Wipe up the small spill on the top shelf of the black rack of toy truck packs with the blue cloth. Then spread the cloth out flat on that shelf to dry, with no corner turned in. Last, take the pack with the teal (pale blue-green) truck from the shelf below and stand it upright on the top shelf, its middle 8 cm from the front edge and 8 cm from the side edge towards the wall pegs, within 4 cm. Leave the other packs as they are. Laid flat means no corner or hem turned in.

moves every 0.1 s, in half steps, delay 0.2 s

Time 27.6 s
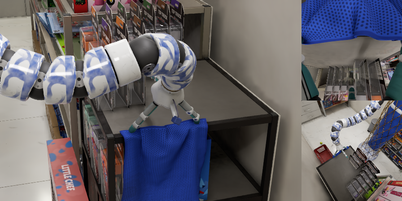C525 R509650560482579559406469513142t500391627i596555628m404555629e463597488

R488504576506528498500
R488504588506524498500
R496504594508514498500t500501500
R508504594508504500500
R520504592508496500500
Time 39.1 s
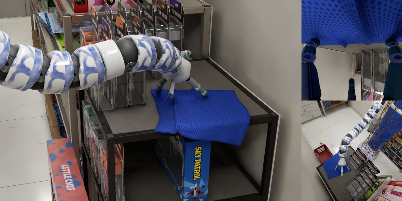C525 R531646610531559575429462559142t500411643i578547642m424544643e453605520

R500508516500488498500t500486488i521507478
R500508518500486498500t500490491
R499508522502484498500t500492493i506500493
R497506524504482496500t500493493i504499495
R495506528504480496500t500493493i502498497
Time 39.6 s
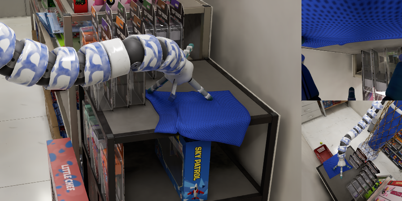C525 R531647612526559576428460556142t500393628i604559619m404555629e456604522

R493506532506478496500t500493493i499498500m500500499
R491506538506476496500i497497501
R491504544508476496500t500493493i496496502
R491506544508476496500i495496502
R489506544508476496500i497496500
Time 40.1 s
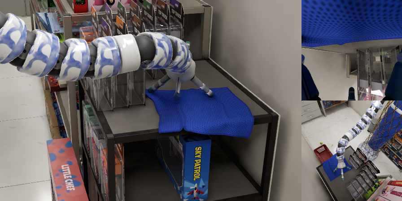C525 R530646618514558580420459544142t500392627i602557623m405555629e464598526

R487506546508476496500i499498497
R489504536506480496500i502498494
R492506522i504499491
R494506510504494498500i505500490
Ri507500488
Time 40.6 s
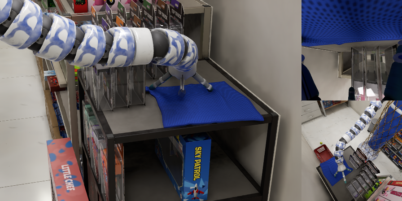C525 R529646625504556582415459532142t500391627i598557627m405554629e471593531

Ri508501486
Ri508501486
Rt500493494i507500488
Ri506499489
Ri505499490
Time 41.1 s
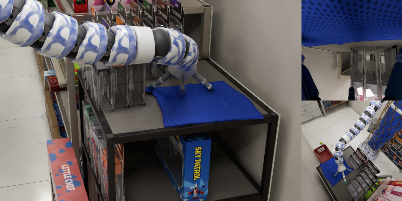C525 R529646625503557582414459531142t500391627i601559623m405554629e472592532

Ri505499490
Ri505499490
Ri505499490
R498502502506498502500i505499490
R500496500510496512500i505499490
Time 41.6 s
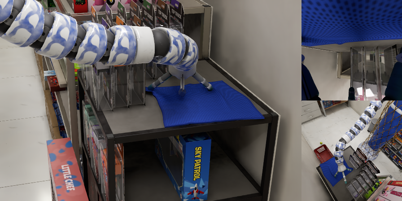C525 R528646625503557582414459531142t500390627i601559622m405554629e472592532

R498492502512492516500t500494493i505499490
R494492508514488514500i503501491
R490488508514488508500i496500502
R486478502512490500500t500495494i492499507
R486468496510496494500i492499507
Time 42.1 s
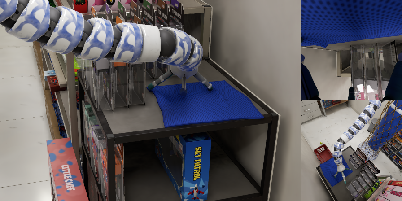C525 R529645626498553585416453527142t500390627i605557620m405554629e475589532

R490464492508498492500i496500503
Rt500498498
Rt500499499i502501497
Rt500499499
hold
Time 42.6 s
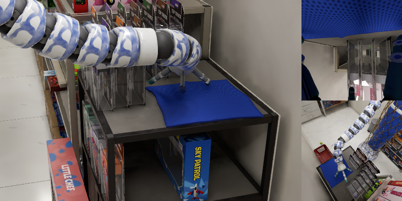C525 R526640625497549587414455522142t500392628i592554633m405554629e473592529

hold
R499496474490502492500t500509508i495497501m509495506
R497496446480504486500t500513511i492495504m512494509
R496496420471504477500t500512510m511494508
R492496404467506473500t500511508i494497503m510495507e451518437
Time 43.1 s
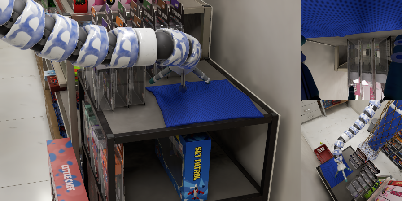C525 R527640624498551586413457523142t500397632i589551635m410552633e473592528

R492494396463506471500t500504503i495497504m506497504e456508429
R488490392461506469500t500504503m504497504
R485488388459506469500t500503502i496498503m503498503
R482484392459508469500t500502501i496498502m503498502
R480488392459510469500t500511504i485491507m515491506
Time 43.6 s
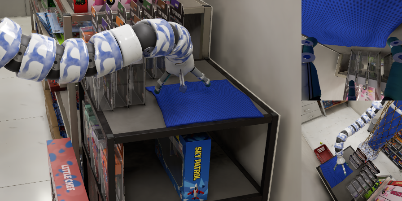C525 R526639601514570570408483536142t500410642i580546641m421545642e462596513

R480488394461510469500t500502501i496498502m506497503
R476492395461510469500t500508503i490494505m512493505
R472490397461510469500t500495498i506504498m493504497
R466494399459510471500m492505496
R462494403459510471500i507504497
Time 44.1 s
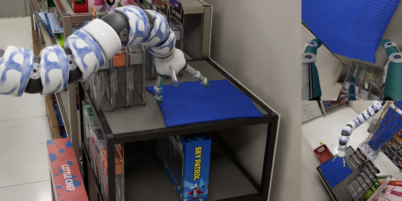C525 R523637579535581548410513542142t500417645i570541646m432539647e453594500

R456494407459510469500
R448500411459510469500
R438500419459510469500
R428506422459510471500
R420504432459510469500
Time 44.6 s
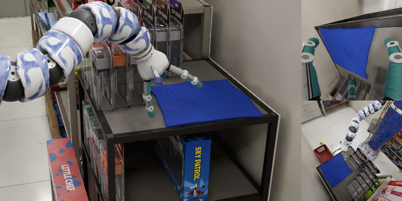C525 R516636562552582525418540541142t500411642i577544643m423544643e445593491

R409510436459508469500
R401508444459508469500
R391510450459506469500e434510494
R387508459461504469500e432524508
R389508465463504471500e430534512
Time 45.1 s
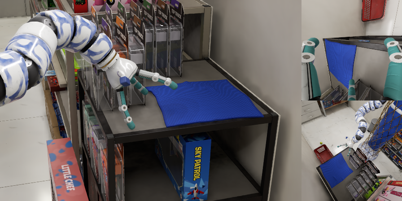C525 R498638547571571499433568529142t500411643i577544643m423545643e430593485

R395504474467502473500e440532517
R412502484474502479500e434550518
R432498490482502484500e422568518
R448502495486502488500e416578518
R454502493488502490500e418572516
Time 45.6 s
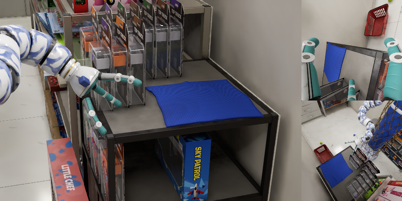C525 R479638542582556486446583515142t500411643i577544643m423545643e416601488

R456502497488500490500e426560516
R456500497488500490500e430552514
R458500499488498490500e434544512
R452502505488498490500e430544516
R444502515488498486500e426546520
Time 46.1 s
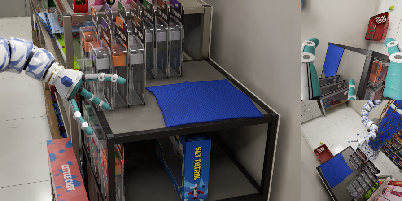C525 R472638541585550482451587509142t500411643i577544643m423545643e404611490

R433502522488496484500e421546526
R427502532486496482500e417544530
R421500552489494478500e405544544
R416500576489492476500e387544561
R416502598491490474500e372542577
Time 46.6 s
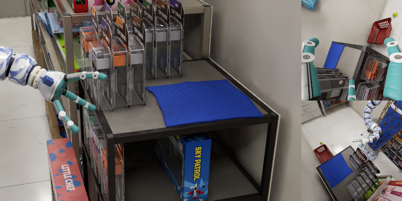C525 R461638545590539481460592501142t500411643i577544643m423545643e390620494

R417500616493488474500e364532589
R427502626497486474500e368520595
R435498635499484476500e382508601
R445500641501484478500e416502600
R455500645502482480500e452500599
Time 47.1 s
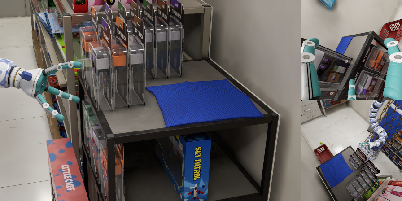C525 R445638564597522485477597494142t500411643i577544643m423545643e366627509

R463500643504482482500
R473498643506482484500
R479500642506482486500
R483498644508482488500
R487498642508480490500
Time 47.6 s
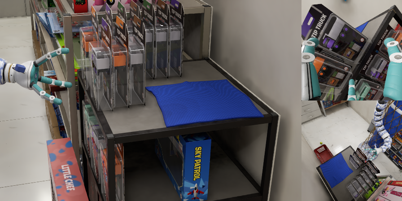C525 R436638592600508496491599494142t500411643i577544643m423545643e355628528

R491496642508480492500
R495496642508478494500
R499494636506478494500
R502494600506484496500
R505496558
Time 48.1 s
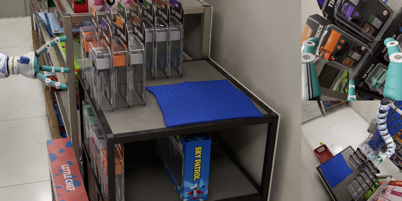C525 R432637621600501509499600498142t500411643i577544643m423545643e355625548

hold
hold
hold
hold
hold
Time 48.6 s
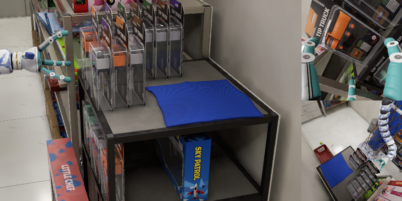C525 R433637631599499515501600500142t500411643i577544643m423545643e356622557

hold
R502502498
R504502498
hold
hold
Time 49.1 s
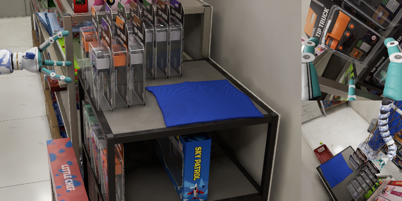C525 R433637631599500515500600500142t500411643i577544643m423545643e356622557

R500500498
hold
hold
hold
hold
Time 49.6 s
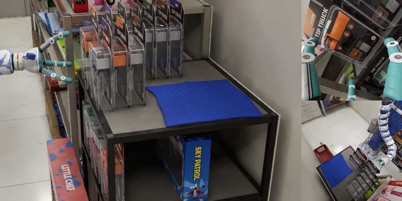C525 R433637631599500515500600500142t500411643i577544643m423545643e356622557

R500506500e504508498
R500516500e504518498
R498528500e502530498
R500538500e500542498
R500550500e500552498
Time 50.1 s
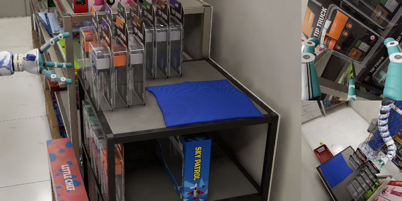C525 R433639631599500515500600500142t500411643i577544643m423545643e357623556

R500562500e500558500
R500572500e500562502
R500572500e500562502
R500568500e500562500
R500562500e500560498
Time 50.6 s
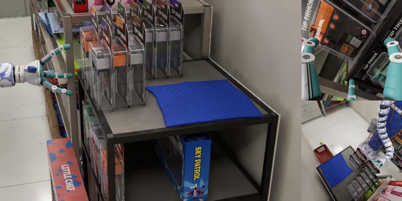C525 R433651631599499515500600500142t500411643i577544643m423545643e357636557

R498560500e500560498
R498560500e500560498
R498560500e498560498
R498558500e498560498
R498558500e498560498
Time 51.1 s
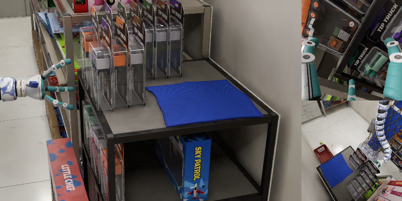C525 R433663631599500515500600500142t500411643i577544643m423545643e357645557

R500558500e500560498
R500560500e500560498
R500560500e500560498
R500560500e500560498
R500558500e498560498
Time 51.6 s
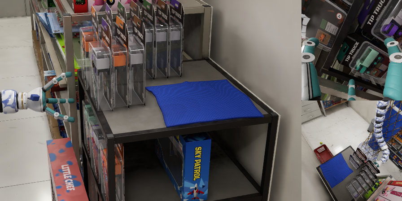C525 R433675631599500515500600500142t500411643i577544643m423545643e357659557

R500560500e498560498
R500560500e498560498
R500560500e500560498
R500558500e500560498
R500558500e500560498
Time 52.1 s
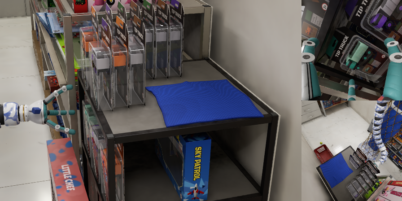C525 R433687631599500515500600500142t500411643i577544643m423545643e357671557

R500556500e500560498
R498552500e500560496
R498542500e500552496
R498528500e498536496
hold
